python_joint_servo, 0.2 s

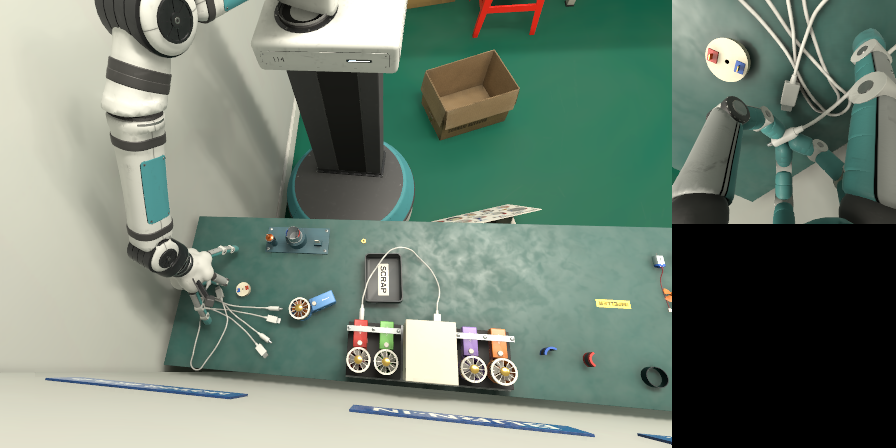R joints 20 62 80 0 37 76, 632 -206 827, 0 -1 -100, -10 -100 1, 10, tips 0 -12 132, 97 -31 142, 8 11 132, -8 11 132, -93 -30 143. Torso joints 783. Base. Camera 775 255 1681, -36 -18 -92, -16 98 -13
arm.servo_j([0.344, 1.090, 1.403, -0.008, 0.645, 1.331])
arm.gripper.move(0.010)
arm.move_thumb(0.000, -0.012, 0.132)
arm.move_index(0.097, -0.031, 0.142)
arm.move_middle(0.008, 0.011, 0.132)
arm.move_ring(-0.008, 0.011, 0.132)
arm.move_little(-0.093, -0.030, 0.143)
torso.move(0.783)
base.move(0.000, 0.000, 0.000)

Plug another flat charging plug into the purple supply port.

arm.servo_j([0.341, 1.078, 1.407, -0.008, 0.654, 1.300])
arm.gripper.move(0.000)
arm.move_thumb(0.000, -0.009, 0.129)
arm.move_index(0.094, -0.030, 0.143)
arm.move_middle(0.006, 0.009, 0.130)
arm.move_ring(-0.006, 0.008, 0.129)
arm.move_little(-0.090, -0.030, 0.145)
